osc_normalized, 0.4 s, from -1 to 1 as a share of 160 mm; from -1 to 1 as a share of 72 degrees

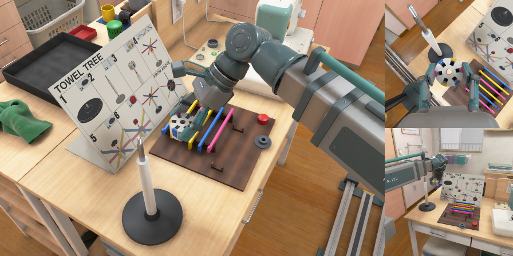R 629 -88 269, 41 43 -80, 72 -69 0, 56. Camera 360 331 808, 33 -58 -74, -87 -50 0

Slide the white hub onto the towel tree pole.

[0.120, 0.452, 0.362, -0.004, 0.000, -0.020, 0.03]
